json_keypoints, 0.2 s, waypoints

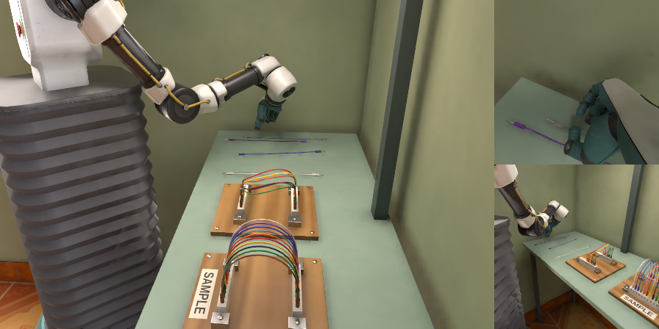R 523 -111 27, -27 22 -94, 63 77 0, 8, tips 17 30 106, 18 63 108, 6 43 74, -10 40 66, -21 39 59. Base. Camera -227 -1154 513, 51 74 -44, 82 -57 -1
{"arm": {"points": [554.8, -137.5, 139.1, 514.1, -121.8, 26.5, 531.8, -100.1, 26.6], "thumb": [17.3, 30.4, 106.2], "index": [17.7, 63.5, 107.6], "middle": [6.3, 43.5, 74.2], "ring": [-10.0, 40.1, 66.0], "little": [-21.4, 38.7, 59.3]}, "base": [0.0, 0.0, 0.000]}

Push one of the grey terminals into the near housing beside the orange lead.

{"arm": {"points": [548.3, -129.7, 124.5, 507.4, -114.2, 11.8, 525.6, -92.1, 11.9], "index": [17.1, 63.9, 107.5], "middle": [6.3, 43.6, 74.5], "ring": [-10.0, 40.1, 66.6], "little": [-21.2, 38.6, 59.2]}}
